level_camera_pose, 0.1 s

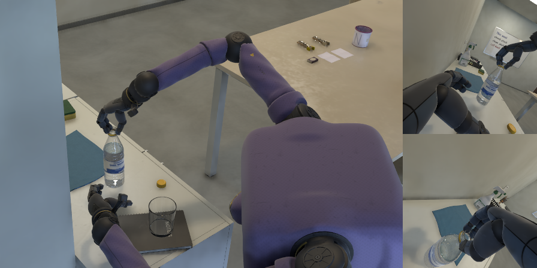R -190 927 1330, -1 100 2, -95 -1 32, 16, tips 18 24 105, 26 56 106, 7 56 106. L -163 1014 1124, 42 42 80, 89 1 -46, 83, tips 17 9 105, 26 -90 107, 7 -90 107. Camera 1144, 5 57 82, 100 -8 0
R452732582499600502405499532016t500500500i500500500m500500500 L459753531542542580589501454083t500500500i500500500m500500500

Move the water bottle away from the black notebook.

R452733583499600502405499531001t504533484i500476487m500487494 Lt500501500
